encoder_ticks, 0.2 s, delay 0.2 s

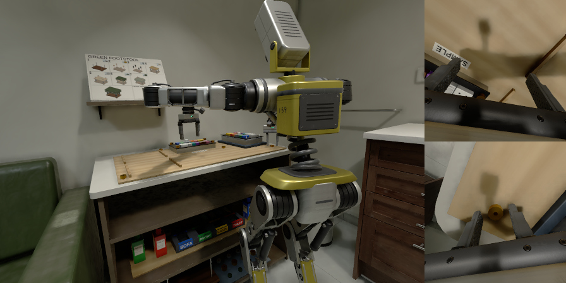R joints 81 38 -91 96 -98 84 -94, 457 -153 830, 0 0 -100, 45 89 0, 44. L joints 100 74 -97 107 -87 92 -107, 402 364 926, 0 0 -100, -65 76 0, 110. Torso joints 356. Base. Camera -634 421 1075, 97 -17 -18, -18 -98 -4
2971,2478,1011,3146,938,3007,975,44,3189,2891,942,3265,1064,3093,835,110,356,0,0,2048

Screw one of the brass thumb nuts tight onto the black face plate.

2971,2479,1011,3146,939,3007,975,0,3189,2891,942,3265,1064,3093,835,110,356,0,0,2048
